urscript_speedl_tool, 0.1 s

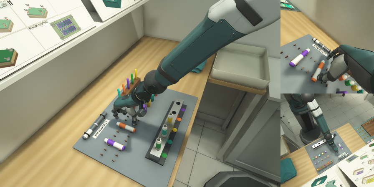R -82 518 403, -4 99 -9, -90 0 44, 41, tips 15 8 124, 15 85 125, 7 43 74. Camera 1383, -3 68 73, 100 4 0

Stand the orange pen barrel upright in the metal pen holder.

speedl(in_tool([-0.001, 0.003, 0.011, 0.00, 0.00, 0.00]), a=5)
rq_move(134)
set_thumb([-0.001, -0.051, 0.000])
set_index([0.001, 0.058, 0.000])
set_middle([0.000, 0.000, 0.000])
